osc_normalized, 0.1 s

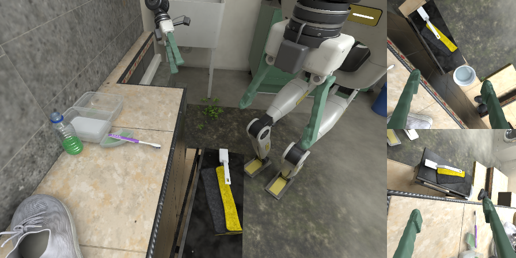R 502 -372 827, 14 65 -75, 30 69 65, 124. L 626 115 955, 0 0 -100, 0 100 0, 124. Camera 933 228 1200, -48 -53 -70, -77 64 3

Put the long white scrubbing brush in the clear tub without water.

[0.019, 0.126, 0.004, 0.031, -0.008, 0.056, -1.00, 0.000, 0.000, 0.000, 0.000, 0.000, 0.000, -1.00]
